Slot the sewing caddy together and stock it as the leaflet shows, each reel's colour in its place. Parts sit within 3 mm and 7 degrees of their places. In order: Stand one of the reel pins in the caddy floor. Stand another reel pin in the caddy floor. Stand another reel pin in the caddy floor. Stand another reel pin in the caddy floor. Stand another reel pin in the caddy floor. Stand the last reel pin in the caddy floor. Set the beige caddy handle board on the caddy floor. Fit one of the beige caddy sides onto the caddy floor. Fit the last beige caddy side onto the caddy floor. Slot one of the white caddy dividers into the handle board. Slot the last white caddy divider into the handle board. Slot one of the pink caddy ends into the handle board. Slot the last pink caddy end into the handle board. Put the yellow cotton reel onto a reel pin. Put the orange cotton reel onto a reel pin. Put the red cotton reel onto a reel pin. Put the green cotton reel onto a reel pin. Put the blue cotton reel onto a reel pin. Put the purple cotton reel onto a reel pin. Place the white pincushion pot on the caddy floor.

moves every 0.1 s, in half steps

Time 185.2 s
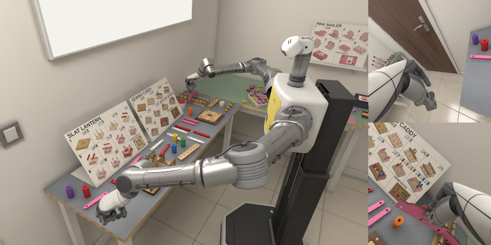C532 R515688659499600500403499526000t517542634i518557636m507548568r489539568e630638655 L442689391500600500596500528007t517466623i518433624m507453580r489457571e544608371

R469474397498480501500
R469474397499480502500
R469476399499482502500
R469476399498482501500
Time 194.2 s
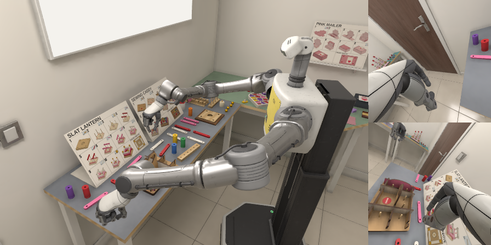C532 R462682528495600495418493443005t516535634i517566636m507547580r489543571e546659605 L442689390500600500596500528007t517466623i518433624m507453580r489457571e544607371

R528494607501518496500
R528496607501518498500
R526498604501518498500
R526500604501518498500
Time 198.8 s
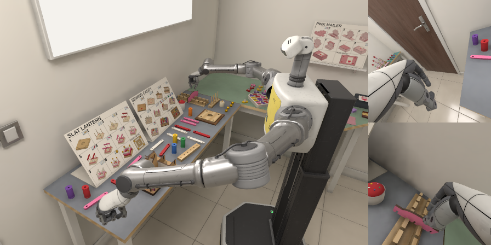C532 R523701710500600500415500552005t516535634i517566636m507547580r489543571e623643655 L442689391500600500596500528007t517466623i518433624m507453580r489457571e544608371

R503530497500498500500
R503536497
R501534496500498500500
R501530498
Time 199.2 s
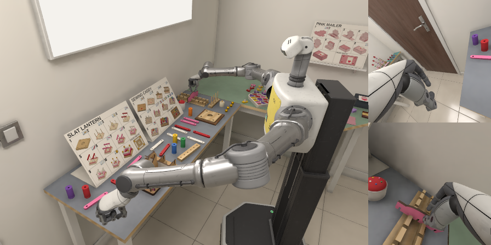C532 R523709710500600500414500551005t516535634i517566636m507547580r489543571e622647654 L442689391500600500596500528007t517466623i518433624m507453580r489457571e544608371

R501524498
R502514499
hold
hold
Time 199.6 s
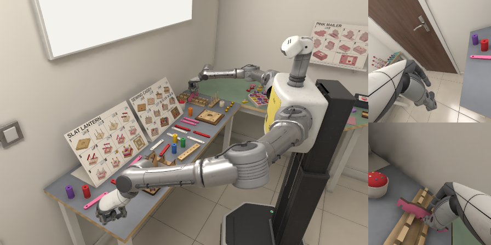C532 R523712710500600500414500551005t516535634i517566636m507547580r489543571e621650653 L442689391500600500596500528007t517466623i518433624m507453580r489457571e544608371

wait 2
Ri500498500
Rt501503501i501495500
Ri501494500
Rt501504500i501494500
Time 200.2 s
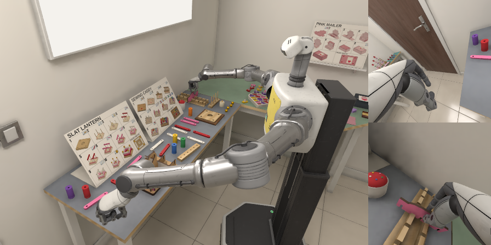C532 R523712710500600500414500551001t516537635i517562636m507547580r489543571e621649653 L442689391500600500596500528007t517466623i518433624m507453580r489457571e544608371

Rt501505500i500494500
Rt501505500i500495500
Rt500505498i501493497
Rt502517493i504481492m500500498r500500498
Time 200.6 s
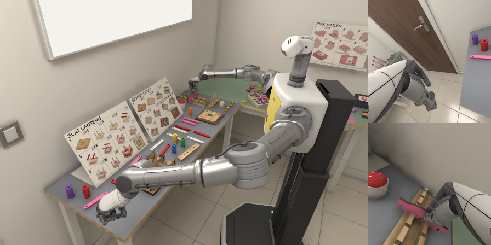C532 R523712710500600500414500551000t517540635i518558636m507547580r489543571e621649653 L442689391500600500596500528007t517466623i518433624m507453580r489457571e544608371

Rt503529486i506471484m500500496r500500497
Rt504532485i505468482r500500497
R503494497t504531485i503468482m500500497r500500497
R503482497t504532485m500500497r500500497
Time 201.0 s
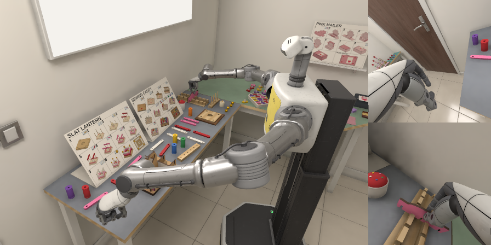C532 R523712710500600500414500551000t517541634i518556635m507547576r489543567e621649653 L442689391500600500596500528007t517466623i518433624m507453580r489457571e544608371

R502470499t504532485m500500497r500500497
R502458499t504532485m500500497r500501497
R502452499t504532484m500500497r500501497
R502454499t504532484m500500497r500501497
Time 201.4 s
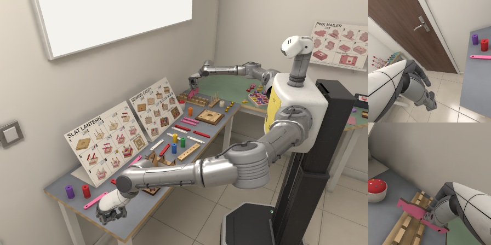C532 R523703710500600500414500551000t517541634i518556635m507547571r489544563e622645654 L442689391500600500596500528007t517466623i518433624m507453580r489457571e544608371

R501462498t504532485m500500497
R501478498t504532485m500501497r500501498
Rt504532485
Rt504532485m500501499r499502499
Rt504532485
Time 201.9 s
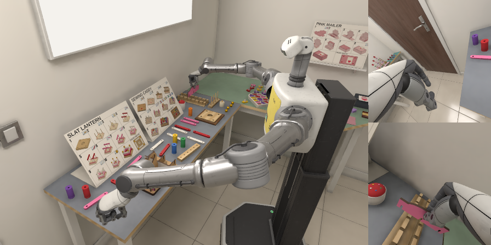C532 R523700710500600500414500551000t517541634i518556635m507548568r489546560e623643655 L442689391500600500596500528007t517466623i518433624m507453580r489457571e544608371

Ri506469483r499498504
hold
hold
Rr501497502
Rr501497502
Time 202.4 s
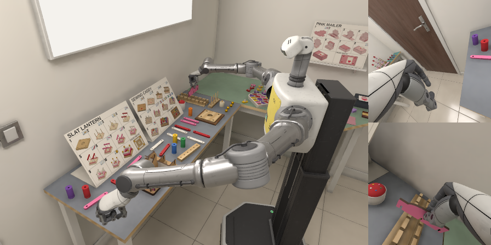C532 R523700710500600500414500551000t517541634i518557635m507548568r489542565e623643655 L442689391500600500596500528007t517466623i518433624m507453580r489457571e544608371

Rr500497502
Rr500497503
hold
hold
hold
